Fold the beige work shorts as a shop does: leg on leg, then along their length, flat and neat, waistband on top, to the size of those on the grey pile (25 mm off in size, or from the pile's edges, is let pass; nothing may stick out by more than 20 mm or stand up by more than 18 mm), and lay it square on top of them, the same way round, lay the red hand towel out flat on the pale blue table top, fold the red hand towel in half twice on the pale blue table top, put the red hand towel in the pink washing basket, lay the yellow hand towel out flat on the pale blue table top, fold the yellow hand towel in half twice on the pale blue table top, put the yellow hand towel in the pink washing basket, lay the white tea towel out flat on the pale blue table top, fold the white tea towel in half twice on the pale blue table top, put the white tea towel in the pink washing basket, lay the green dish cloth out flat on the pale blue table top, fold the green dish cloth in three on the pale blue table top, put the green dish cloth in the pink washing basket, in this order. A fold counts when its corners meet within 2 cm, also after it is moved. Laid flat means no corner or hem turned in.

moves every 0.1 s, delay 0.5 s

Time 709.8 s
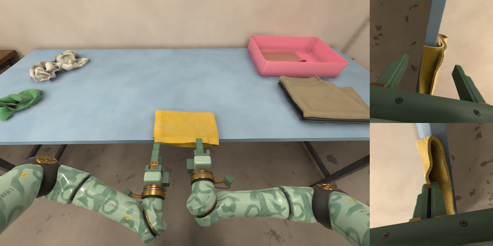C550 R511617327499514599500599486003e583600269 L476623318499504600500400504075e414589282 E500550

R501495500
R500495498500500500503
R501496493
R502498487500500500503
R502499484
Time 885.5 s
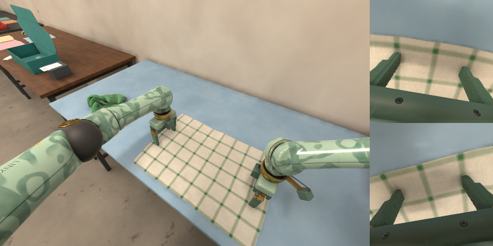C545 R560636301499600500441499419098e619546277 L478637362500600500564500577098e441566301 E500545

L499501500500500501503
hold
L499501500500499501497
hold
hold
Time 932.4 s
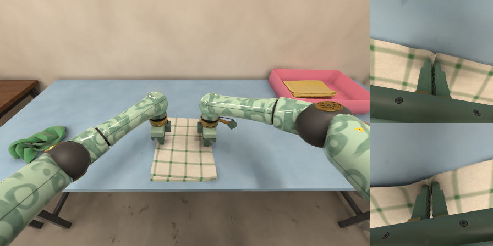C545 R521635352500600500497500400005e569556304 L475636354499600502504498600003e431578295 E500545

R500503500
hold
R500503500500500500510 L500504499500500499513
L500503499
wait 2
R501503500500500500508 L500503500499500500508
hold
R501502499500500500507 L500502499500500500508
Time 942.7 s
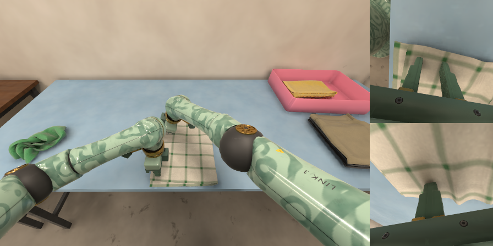C545 R476634374468588535488533406000e528564295 L475636320500600500501500600030e411586285 E500545

L500501496
L500501496
L500500495
L500500495
hold
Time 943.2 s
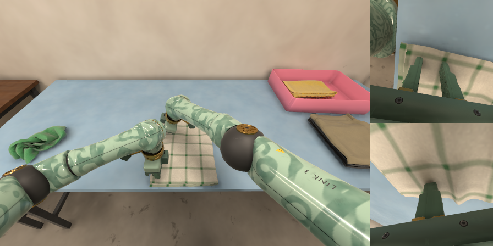C545 R476634374468588535488533406000e528565295 L475636317501600500501500600030e410586284 E500545

L499501499
hold
hold
R503492499500500500510
R507485496499500500512
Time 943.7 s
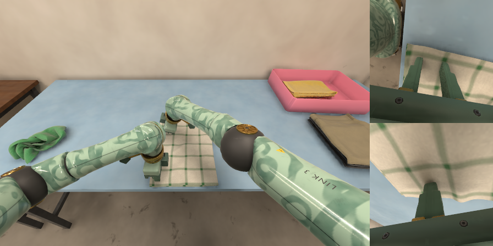C545 R476634374468588535488533406000e528565295 L475636315501600500501500600030e409586284 E500545

R514481490498500498500 L500500500500499501500
R518481484497500496505
R523484479496499495500 L500501500
R528489476494499494504
R531492472493499493500e536485505
R533493469493499492505e535484504
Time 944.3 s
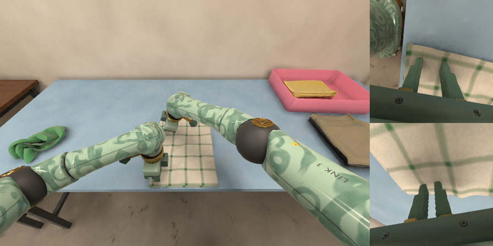C545 R478629372469589533488531406012e541562300 L475636315500600500500500600030e409586284 E500545

R534494467493498492500e534485501
R534496466493498492504e532487499
R532497466493498493500e528488498
R530499465493499493500
R528500464493499493500
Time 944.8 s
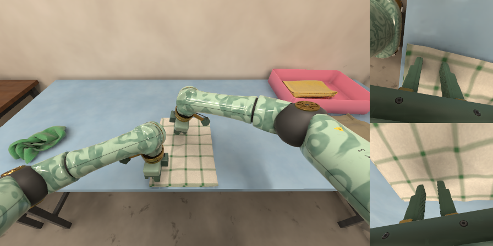C545 R493623359479595525493524403026e562555304 L475636315500600500500500600030e409586284 E500545

R527504462492499493500
R525508461492500494500
R523511462492500495500
R518515467493500495500
R512519473494499496500
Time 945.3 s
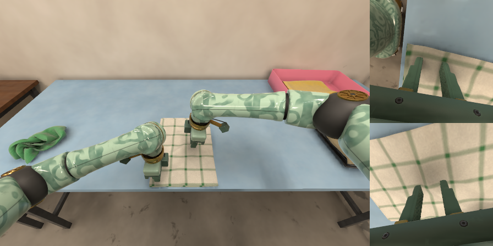C545 R509622341490599513498513401030e577549303 L475636315500600500500500600030e410586284 E500545

R506522482
R503520490499500499500
R501512495
R499504498
hold
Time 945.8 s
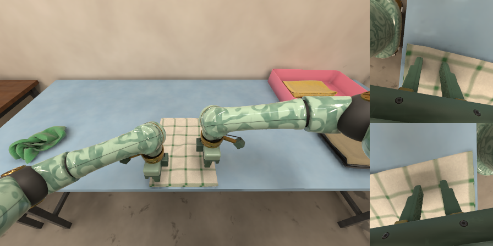C545 R519629323499600501499501400030e584550301 L475636315500600500500500600030e409586284 E500545

hold
hold
R500500500
R500501500
R500502500
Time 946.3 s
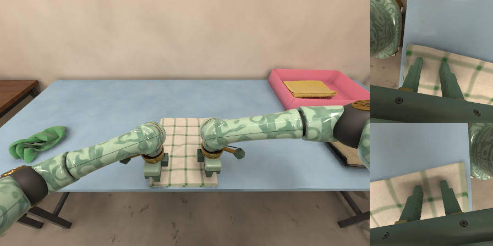C545 R519635320500600500499500400030e584553301 L475636315500600500500500600030e410586284 E500545

R500502500
R500502500
R500502499
R500502497 L500501497
R500502494 L500501495
R500502492 L500501493
R501502492 L500501492
R501502493 L500501492
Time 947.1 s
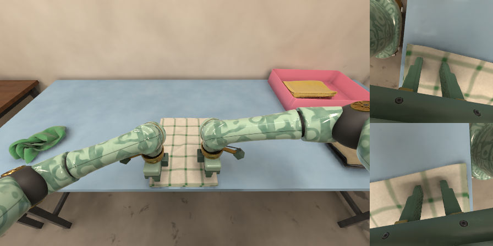C545 R519636320500600500499500400030e584554301 L475636315500600500500500600030e410586284 E500545

R501501493 L500501493
R501502492 L500501493
R501502492 L500501492
R500502492 L500501492
R500502493 L500501493
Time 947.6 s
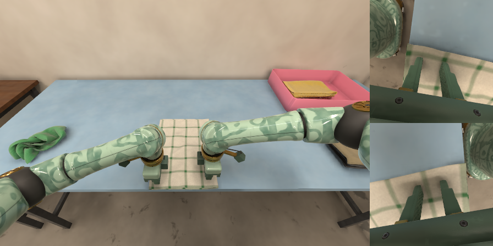C545 R519635317500600500499500400030e584554300 L475636312500600500500500600030e408586283 E500545

R501502492 L500501493
R501502492 L500501493
hold
hold
hold
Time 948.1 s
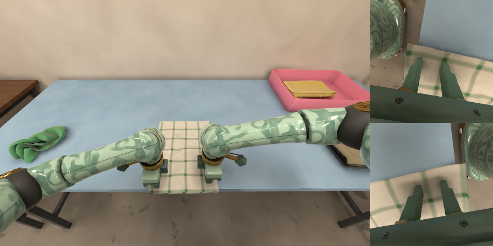C545 R519636314500600500499500400030e585554300 L475636308500600500500500600030e407586282 E500545

R501495499 L500496499500501500500
R501487499500500499505 L500489499500501500505
R500478499502500500500 L500480500502501500500
R500472499505500500514 L500474500505500500510
R502470496508500500500 L499471501508500500500
R503471494510500500505 L499472501510500500505
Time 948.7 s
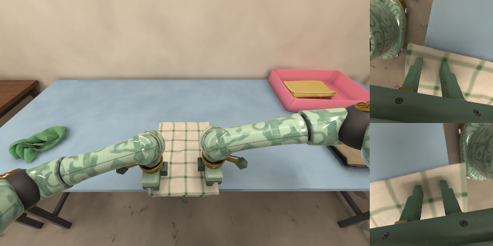C545 R519636312500600500499500400030e585554300 L475636307500600500500500600030e407586282 E500545

R503476493509500500500 L499476501509500500500
R502483494507500500500 L499482501507500500500
R502491497 L499490501e499498501
R501497499 Le500502499
L500500499500500500500
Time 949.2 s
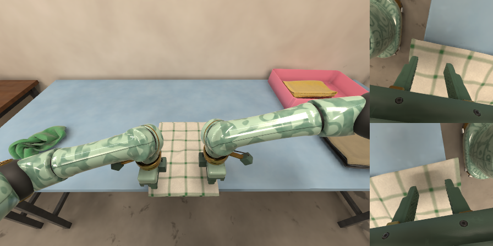C545 R520623311500600509499509400050e588543300 L475624307500600509501491600050e404579286 E500545

hold
hold
hold
B496500500
B484501499
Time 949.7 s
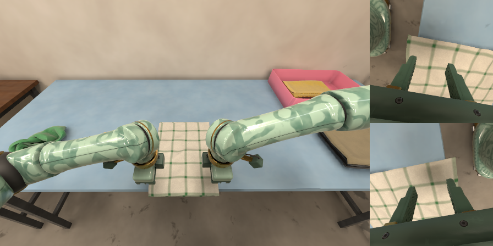C545 R521617309500599517499517401050e589540299 L474618307500599517501483599050e403577287 E500545

B468502498
B455502497
B448503496
B447503496
B454502497
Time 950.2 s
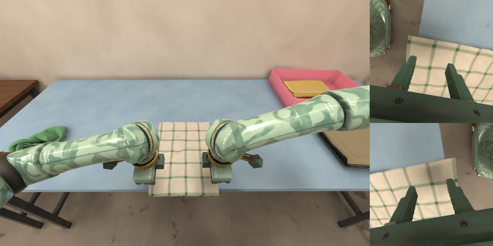C545 R521617308500599516499516401050e589540297 L474618307500599517501483599050e403577285 E500545

B468501498
B484501499
hold
hold
hold
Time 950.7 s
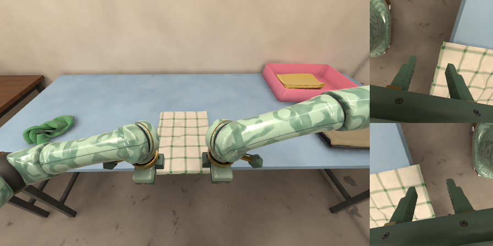C545 R521617309500599517499517401050e589540298 L474618307500599517501483599050e403577285 E500545

hold
hold
hold
R500501501503500500500 L500501501503500500500
R500501501508500500500 L500501501508500500503
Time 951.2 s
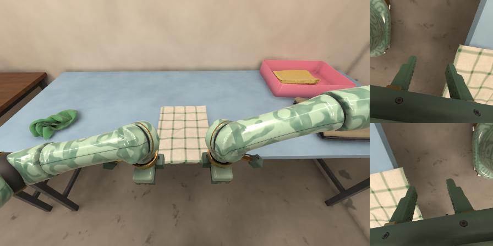C545 R521617309500599516499516401050e589540299 L474618307500599517501483599050e403577286 E500545

R500502502512500500500 L499502503512500500500
R500503504515499500503 L499504504515499500500
R500504505517499500500 L499505505517499501500
R500505504518499500500 L500505505517500501500
R500505503517499500500 L500506505517500500500
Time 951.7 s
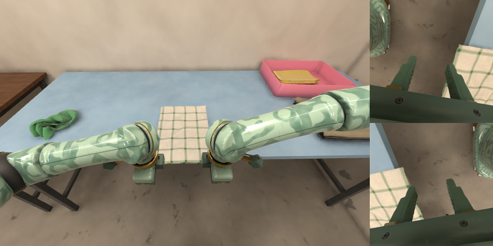C545 R521617309500598520499520402050e589540299 L474619308500598520501480598050e403578286 E500545

R499505504517499501500 L499507505517499500503
R499506504517500501500 L499507505517499500500
R500507504517500500503 L500507506517500501500
R500507505517499500500 L500507507517500501500
R499508506517499500500 L500508507517500500500
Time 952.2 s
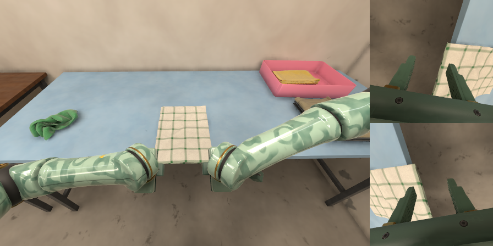C545 R521620311500588547501547412053e586545301 L474621310500589546500454589053e402584281 E500545

R499509507517500500500e494531495 L500509508517500500500
R499510508517500500500e498536491 L499510509518500500500
R500511509517500501500e498533490 L499511510518501501500
R500512510517500501500e498532489 L500512511517501501500
R500513511517500500500e499532486 L500512512517500500500
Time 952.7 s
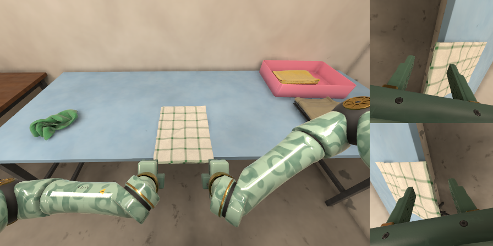C545 R521623314499570571501571430056e581556301 L474625313499570571499429570056e402590276 E500545

R500513510516500500500e499530485 L500513511516500500500
R500511508514499500500e498523488 L500511509514500500500
R500509506510499500500e498516491 L500508506510501500500
R500505503505500500500
R500501501
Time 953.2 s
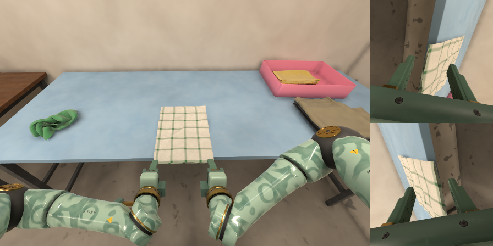C545 R521629319499545589500589455056e580573295 L474631319499545589500411545056e404592275 E500545

L500500500500500500500
hold
hold
R501501502502500500500 L499500501502500500500
R503502505503500500497e502504497 L499501504504500500497
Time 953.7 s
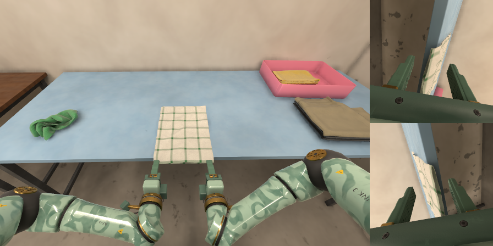C545 R521634323499527596500596473056e579581291 L474636322499528596500404528056e406594274 E500545

R503502509504500500500e503504497 L499502508505500500500
R503501512505500500497e501503498 L500501511505500501500
R501501515505500500500 L500500514504499500500
R500500517 L499500517503499500500
R500499516502500500500 L499499516502500500500
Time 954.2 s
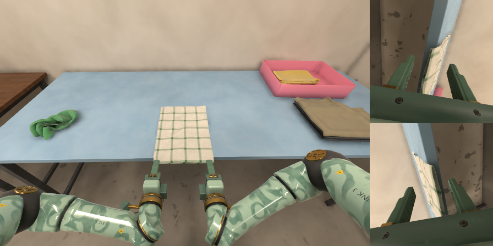C545 R521635324499526597500597474056e579582291 L474636323499526597500403526055e407594275 E500545

R500499513502500500489 L500499513502501500489
R500498507 L500498507
R500497502500500500490 L500497502500500500490
R500496499 L500495499
R500495498500500500495 L500495498500500500495
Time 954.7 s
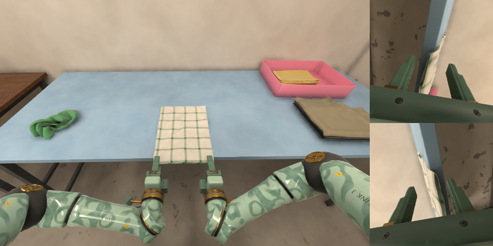C545 R522635332500519598500598481052e578581291 L473637330498519598500402519053e409593277 E500545

hold
R500498499 L500498499
L500498499
hold
hold
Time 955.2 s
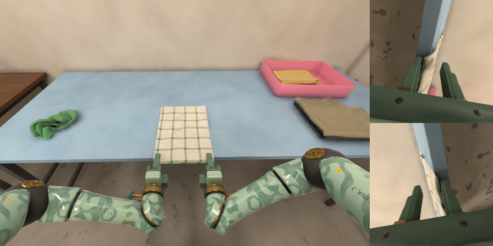C545 R522634334499518598500598482026e578580292 L474635333499517598500402517026e409592278 E500545

hold
R500501500501499500490 L500502500500500500490
R500502500 L500503501
hold
L500501500
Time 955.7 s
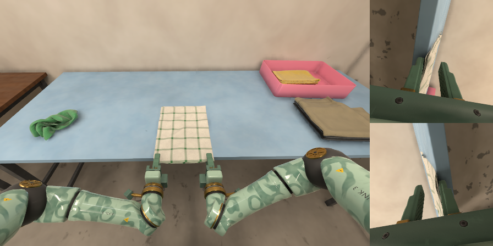C545 R522633334499518598500598482026e578580292 L474634333499517598500402517027e409592278 E500545

hold
hold
hold
hold
R500501499500500500484 L500500499500500501484
R500503499499501500500 L500502498
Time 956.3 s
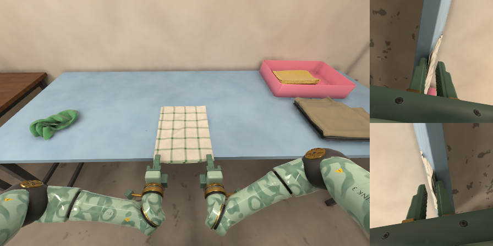C545 R522634334499517599500599483016e578580292 L474636333499517598500402517017e409593278 E500545

hold
hold
hold
hold
hold
R500493502497500500500 L500493502497500500500
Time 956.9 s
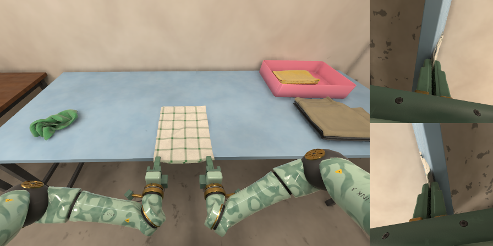C545 R522635334500518598500598482002e578581292 L474636333499517598501402517003e409593277 E500545

R500486505494500500500 L500486504494499499500e494489508
R501478507491500500500 L500477507490499499500
R501472508488500500500 L500472508488500499500
R501468508487500500500 L500468507487500499500
R500468506487500500500e512464509 L500467506487500499500e491479510
R500468504489500500500e510466507 L501467505489500500500e493480510
R500466504492500500500e509468505 L501466504491500500500e495483509
